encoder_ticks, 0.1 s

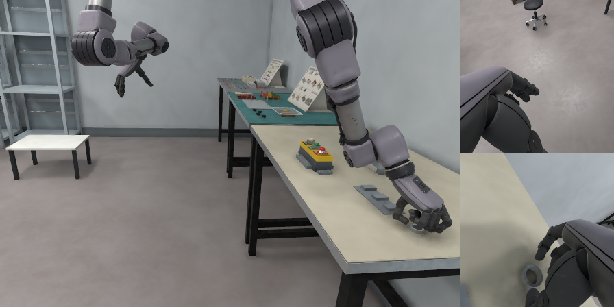R joints -34 33 54 -4 -40 131, -3 -676 807, 1 -1 -100, -39 -92 1, 24, tips 15 20 109, 23 74 109, 5 43 74, -11 40 66, -27 38 59. L joints -27 -4 126 -30 -96 123, 251 344 1023, 40 -8 -92, 49 -82 28, 96, tips 15 12 123, 26 -105 124, 5 -106 125, -16 -106 122, -40 -102 103. Torso joints 679. Base. Camera -776 -497 1211, 87 36 -34, 39 -92 4
1662,2421,2663,2001,1597,3538,24,15,20,109,23,74,109,5,43,74,-11,40,66,-27,38,59,1739,2000,3483,1712,958,3446,96,15,12,123,26,-105,124,5,-106,125,-16,-106,122,-40,-102,103,679,0,0,2048

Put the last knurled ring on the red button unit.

1687,2412,2624,1996,1617,3523,24,15,20,109,23,74,109,5,43,73,-12,41,65,-27,38,59,1739,2000,3483,1711,959,3446,96,15,12,123,26,-105,124,5,-106,125,-16,-106,122,-40,-102,103,679,0,0,2048
